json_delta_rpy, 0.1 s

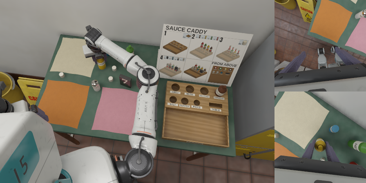R 637 -252 884, 18 -1 -98, -9 -100 0, 41. L 355 114 1032, 0 0 -100, 0 -100 0, 128. Base. Camera 13 -212 1838, 36 -15 -92, -36 -93 1

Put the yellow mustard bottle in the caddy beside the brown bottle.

{"right": {"position": {"x": -0.2, "y": 0.1, "z": 6.5}, "grip": 0.30}}
